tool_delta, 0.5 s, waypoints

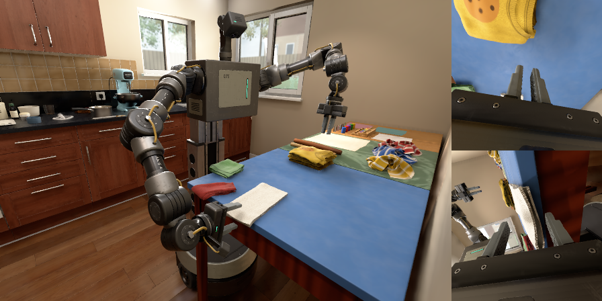R 38 415 564, 68 23 69, -16 97 -16, 62. L 463 224 938, -13 99 -10, 62 0 -78, 15. Base. Camera 1266, 1 33 94, 100 -2 0

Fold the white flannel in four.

R500500516500501500500 L500500500500500500500 B500500500
